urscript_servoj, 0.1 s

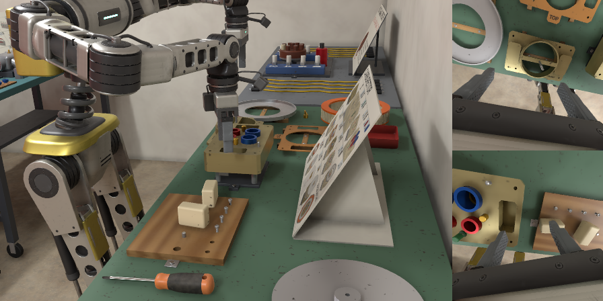R joints 80 35 -88 105 -99 88 -133, 420 -115 138, 0 0 -100, 38 -93 0, 73. L joints 110 77 -108 122 -86 89 -135, 355 323 213, 0 0 -100, 2 -100 0, 110. Torso joints 470. Base. Camera 693 -1163 529, -24 90 -36, 97 24 -4
servoj([1.3941, 0.6172, -1.5413, 1.8319, -1.7313, 1.5359, -2.3145]) # right
rq_move(87) # right
servoj([1.9121, 1.3449, -1.8826, 2.1243, -1.4990, 1.5462, -2.3560]) # left
rq_move(0) # left
set_torso([0.470])
set_base([0.000, 0.000, 0.0000])

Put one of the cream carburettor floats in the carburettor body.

servoj([1.3529, 0.7807, -1.5443, 1.9326, -1.7570, 1.5087, -2.1868]) # right
rq_move(79) # right
set_base([0.000, 0.000, 0.0001])
